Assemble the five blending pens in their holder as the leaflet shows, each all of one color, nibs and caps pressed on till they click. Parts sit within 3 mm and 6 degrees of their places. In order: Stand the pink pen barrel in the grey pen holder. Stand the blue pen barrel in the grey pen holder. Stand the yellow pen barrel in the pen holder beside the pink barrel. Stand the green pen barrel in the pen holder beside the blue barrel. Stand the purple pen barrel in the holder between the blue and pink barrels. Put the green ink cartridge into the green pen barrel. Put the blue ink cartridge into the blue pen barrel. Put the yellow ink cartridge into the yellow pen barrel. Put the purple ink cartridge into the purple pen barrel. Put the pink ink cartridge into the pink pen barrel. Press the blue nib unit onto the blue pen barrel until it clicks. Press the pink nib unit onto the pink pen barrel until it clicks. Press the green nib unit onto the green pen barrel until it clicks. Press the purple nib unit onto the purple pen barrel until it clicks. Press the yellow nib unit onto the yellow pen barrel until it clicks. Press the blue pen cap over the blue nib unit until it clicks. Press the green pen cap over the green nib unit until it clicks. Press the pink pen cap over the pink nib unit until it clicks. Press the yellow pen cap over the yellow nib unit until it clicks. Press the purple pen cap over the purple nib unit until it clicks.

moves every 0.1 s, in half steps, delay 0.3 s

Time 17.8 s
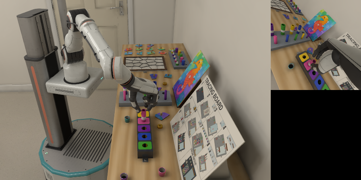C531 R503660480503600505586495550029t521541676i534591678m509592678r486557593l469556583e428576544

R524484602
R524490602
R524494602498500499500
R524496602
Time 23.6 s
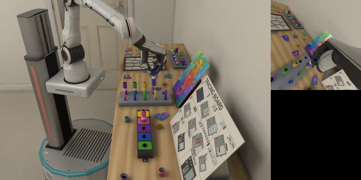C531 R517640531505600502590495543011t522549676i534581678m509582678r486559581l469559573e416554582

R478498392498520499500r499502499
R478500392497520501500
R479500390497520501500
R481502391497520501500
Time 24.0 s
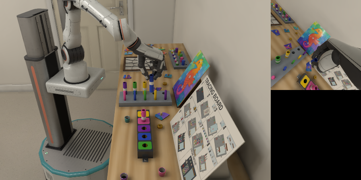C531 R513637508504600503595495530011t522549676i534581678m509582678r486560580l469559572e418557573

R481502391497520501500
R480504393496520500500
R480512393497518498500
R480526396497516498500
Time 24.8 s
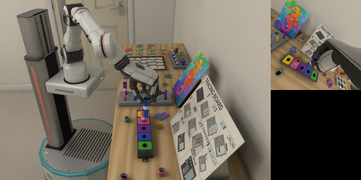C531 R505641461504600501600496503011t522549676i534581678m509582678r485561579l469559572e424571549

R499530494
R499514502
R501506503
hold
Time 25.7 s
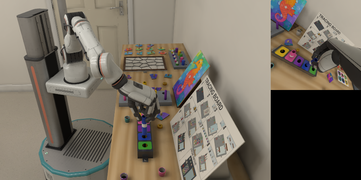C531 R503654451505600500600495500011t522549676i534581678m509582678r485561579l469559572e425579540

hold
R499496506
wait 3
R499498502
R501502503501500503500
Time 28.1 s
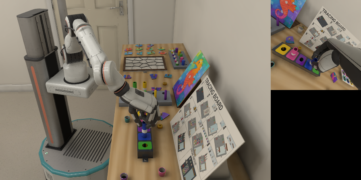C531 R504663452502600501600498500011t522549676i534581678m509582678r485561579l469559572e427581538

R498508503
hold
hold
hold
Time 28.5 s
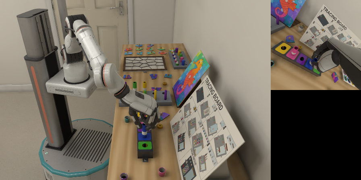C531 R504666452502600501600498500011t522549676i534581678m509582678r485561579l469559572e427581538

Rt501518494i498491497m500492497
Rt500505499i499497499m500497499
Rt500499500i500501500m500501500
Rt500499500i500501500m500501500
Rt500499500i500502500m500502500
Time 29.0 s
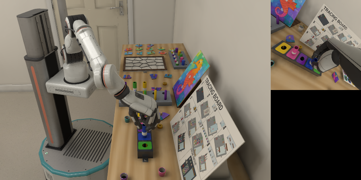C531 R504666452502600501600498500011t521549676i534581678m509582678r485561579l469559572e427581538

Rt500498500i500502500m500502500
Rt500494500i500508500m500507500r500499502l500499502
Rt500493500i500509500m500508500r501496505l501498505
Rt500496500i500506500m500505500r500497509l501496506
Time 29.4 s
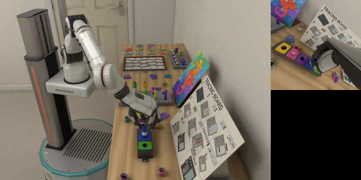C531 R504666452502600501600498500016t521547676i534583678m509584678r485561579l469559572e427581538

Rt500499500r500500506l501498507
Rt500501500r500499504
R499492502r500500503l500501504
R499484502r500500503l501500502
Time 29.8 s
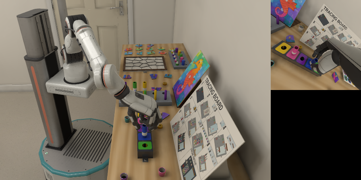C531 R504666452502600501600498500030t521540676i534592678m509592678r486558586l469556578e427581538

R498474503r500500503l501500503
R499462506r500500503
R499450521l500499502
R500446542500498500500r500499502
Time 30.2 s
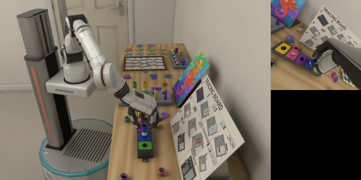C531 R504664452502600501600498500029t521541676i534592678m509592678r486558591l469556582e427581538

R501458574500494500500
R500474594500488500500l501500500
R501486604500484500500
R502490607502482501500
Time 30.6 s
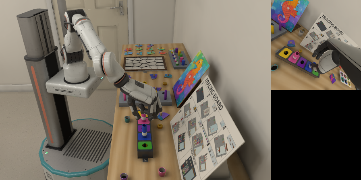C531 R504656456503600501600497501029t521541676i534592678m509592678r486558593l469555585e425576542

R502492607502480501500
R502494607503478499500
R499496608503476499500
R500500609503476499500
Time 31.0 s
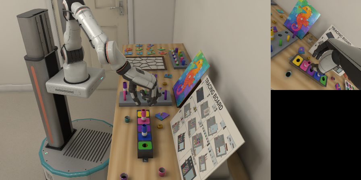C531 R504652480503600501599497513029t521541676i534592678m509592678r486557594l470555585e422565556

R500500609502476501500
R502500607502476501500
R502502607503476499500
R503506605503480499500
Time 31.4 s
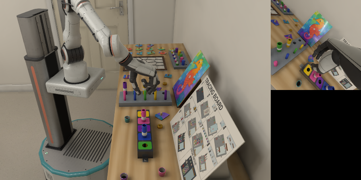C531 R505651500504600501596496528029t521541676i534592678m509592678r486557594l470555585e418559569

R503508605503482499500
R502510603504484500500
R500516590504490500500
R499522573503494499500
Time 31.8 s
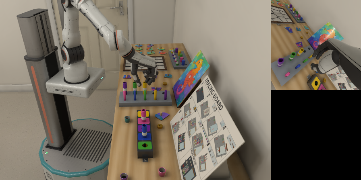C531 R506653526504600501590496544029t521541676i534592678m509592678r486557594l470555585e414555579

R499520547
R501516522
R500510507
R498506503
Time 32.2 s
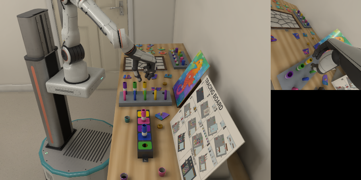C531 R506656544503600502586496551029t521541676i534592678m509592678r486557594l470555585e410553587

R499502502
hold
hold
hold
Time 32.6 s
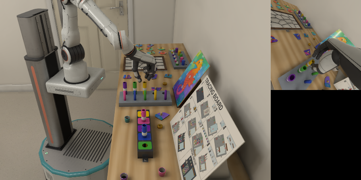C531 R506659546504600503586496550029t521541676i534592678m509592678r486557594l470555585e410553588

hold
hold
R498500499
R499500497
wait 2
R497502501
R498512499
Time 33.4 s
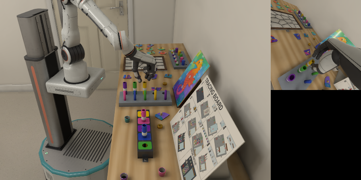C531 R506659546504600503586495550029t521541676i534592678m509592678r486557594l470555585e410553587

R498524499
R500530500
R500526500
R498518499
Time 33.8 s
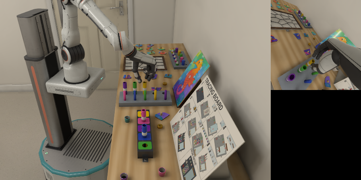C531 R506660545504600503586495550029t521541676i534592678m509592678r486557594l470555585e411553587

R497510501
R499506502
hold
hold
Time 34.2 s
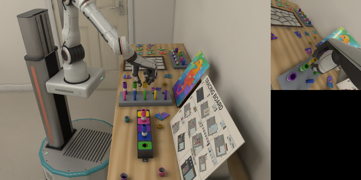C531 R506666545503600503586496551029t521541676i534592678m509592678r486557594l470555585e413553585

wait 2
Rt500505500i500495500m500495500
hold
R499500502i500495500m500495500
Rt500504500i500494500m500495500
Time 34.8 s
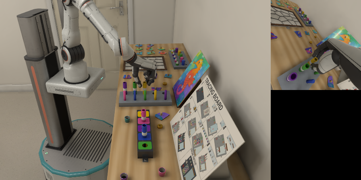C531 R506667545504600503586495550029t521541676i534591678m509591678r486557594l470555585e413553585

Ri500495500m500495500
Rt500504500i500494500m500495500
Rt500504499i499497499m500498499
Rt501515495i498493497m500494496r500501497l500501497
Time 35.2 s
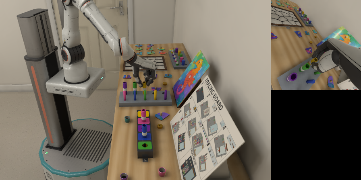C531 R506667546504600503586495550016t521547677i534584678m509585678r486557594l470555585e413553585

Rt503525491i497490495m499490494r500500496l501500496
Rt503527490i498487495m499488494r500500496l501501496
R497490501r500500496l501501496
R497478501m500488495r500500496l501501496
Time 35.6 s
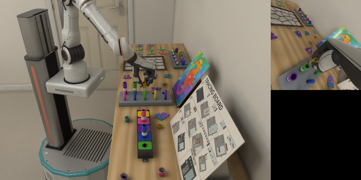C531 R506667546504600503586495550012t521549676i534582678m509583677r486557592l470556583e413553585

R498458499t503524492r500500496
R499436497r500501496l500501497
R499418490r500501496l500501497
R497410475
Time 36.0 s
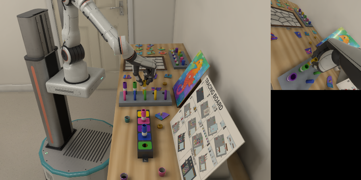C531 R506664546504600503586495550010t521551675i535582678m508582677r486557587l470557578e412553585

R496422450t504524491i496486495r499501496l500501497
R496448424
R494476407499500502500
R494492400r500502499l500501499
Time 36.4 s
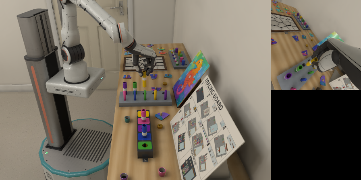C531 R506646542504600502586495550010t521551676i535582678m509583677r486558583l470558575e408552589

R495500395
R494506397
R493512399r499502499
R493522401
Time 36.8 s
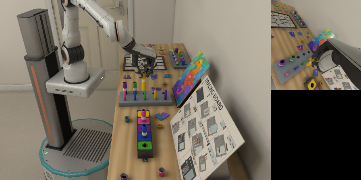C531 R505641525504600502586496550010t521551676i534582678m509583677r486559580l469559573e414554580

R494536416
R495548436
R497546463
R498532485
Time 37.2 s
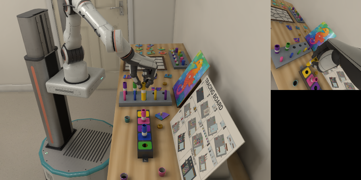C531 R504645500504600503586495551010t521551676i534582678m509583677r485561579l469560572e421561564

R499518497
R499508502
R498504503
R498500503498500499500
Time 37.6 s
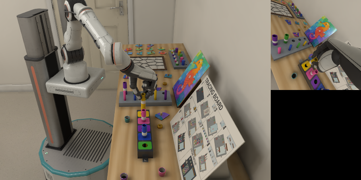C531 R503654493503600503586496550010t521551676i534582678m509583677r485561579l469560572e424566556

R499498502
hold
hold
hold
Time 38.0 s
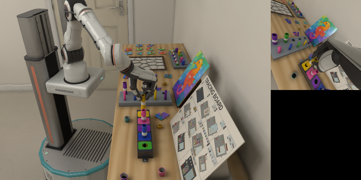C531 R503655493504600502586496550010t521551676i534582678m509583677r485561579l469560572e424566556

hold
hold
R498496503
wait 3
R499502502
R497506501502500501500
R497508501
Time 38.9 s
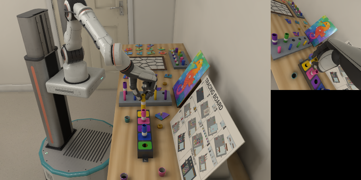C531 R503654493504600502586496550010t521551676i534582678m509583677r485561579l469560572e424566556

R497508498502500501500
R497510501
R497510501
R499510502
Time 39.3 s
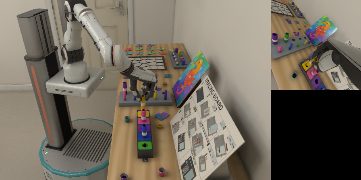C531 R503656493503600503586496550010t521551676i534582678m509583677r485561579l469560572e424566556

R499510502
R499510502
R499508502
R499508502
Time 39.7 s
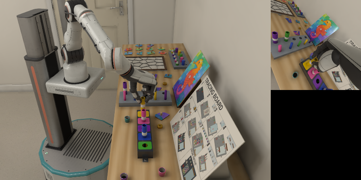C531 R503659492503600503586496550010t521551676i534582678m509583677r485561579l469560572e425567555

R499510502t505523492
R498510503
R498510503
R499508502
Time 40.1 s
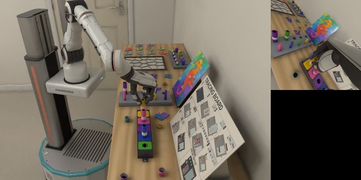C531 R503661492503600503586496550010t521551676i534582678m509583677r485561579l469560572e425568554

R499510502
R499510502
R499510502
R499508502
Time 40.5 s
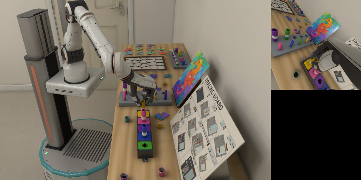C531 R503664492503600503586496550010t522551676i534583678m509582677r485561579l469560572e425568554

R499506502
hold
hold
hold
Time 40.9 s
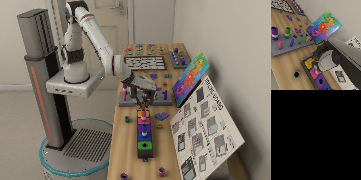C531 R503666493503600503586496550010t522551676i534583678m509582677r485561579l469560572e426569553

Rt502516495i498490497m500492497
Rt500504499i499498499m500498499
Rt500499500i500501500m500501500
Rt500499500i500502500m500501500
Rt500499500i500502500m500502500
Rt500498500i500502500m500502500
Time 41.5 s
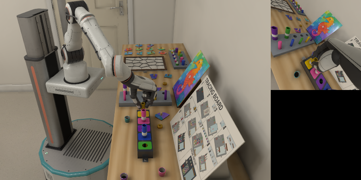C531 R503666493503600503586496550012t521550676i534583678m509583678r485561579l469560572e426569553

Rt500493500i500507500m500507500r500499502l500499502
Ri499507500m500508500r501495505l501497507
Rt500496500i499504500m500505500r500499507l501498505
Rr500499505l501498507
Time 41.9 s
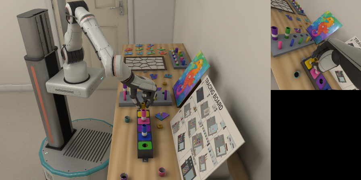C531 R503666493503600503586496550016t521548676i534586678m509585678r485561579l469560572e426569553

R497496501r500502506l501499506
R497492501r500501505
R499484502r500500503
R499476502r500499502l500499502
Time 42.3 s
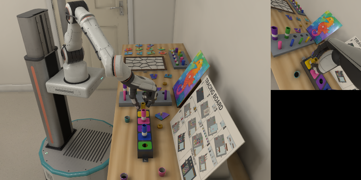C531 R503666493503600503586496550029t521542676i534592678m509592678r486559586l469557579e426569553

R499464506r500499502
R495450516
R493444533r500499502
R487454563
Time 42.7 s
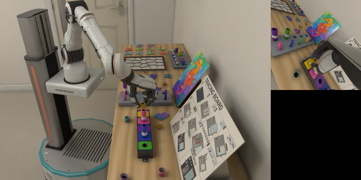C531 R503664492503600503586496550029t521542676i533591678m509592678r486559591l470556584e425568554

R481472587
R478484599
R480492600
R479496602
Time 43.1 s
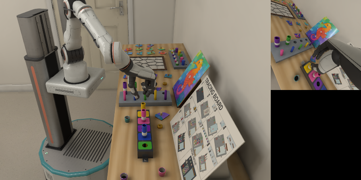C531 R502653500503600503586496550029t521542676i533591678m509592678r486557593l469555585e422563561

R480500600
R480506600
R479512593
R482520581
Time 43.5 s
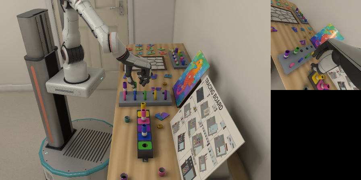C531 R497652521503600502586496550029t521542676i533591678m509592678r486557594l469555585e413555578

R486524560
R492524535
R496518514
R500510504
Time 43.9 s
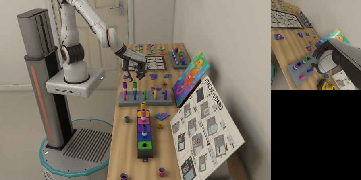C531 R493654541503600502586496550029t521542676i533591678m509592678r486557594l469555585e405552592

R499504502
hold
hold
hold
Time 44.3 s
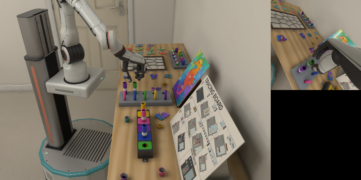C531 R492658546503600503586496550029t521542676i533591678m509592678r486557594l469555585e403551593

R500500500
hold
R501500498
hold
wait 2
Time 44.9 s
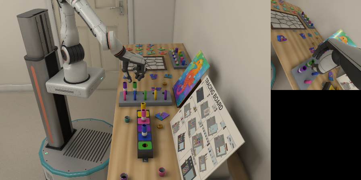C531 R492659546503600503586496550029t521542676i533591678m509592678r486557594l469555585e404551593

R498512499
R499526497
R499530497
R498526499
R497518501498502499500
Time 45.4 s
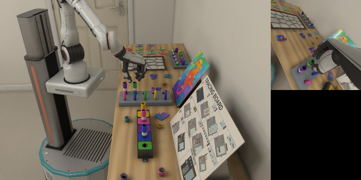C531 R492660546503600503586496550029t521542676i533591678m509592678r486557594l469555585e404552592

R499512502
R499506502
hold
hold
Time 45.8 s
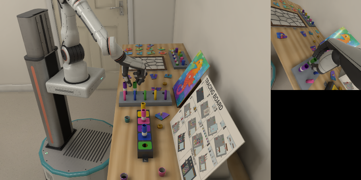C531 R492666545503600503587496550029t521542676i533591678m509592678r486557594l469555585e406552590

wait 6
Rt500504500i500494500m500495500
R499498502
Ri500494500m500495500
Rt500503500i500494500m500495500
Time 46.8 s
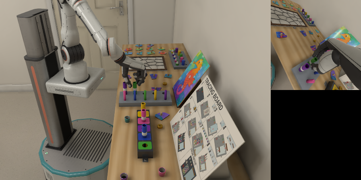C531 R492667545503600502587496550029t521542676i533591678m509592678r486557594l469555585e406552590

Rt500503500i500494500m500495500
Ri500494500m500495500
Rt500501500i500498499m500499500
Rt501510497i499495498m500496498r500500498l501501498
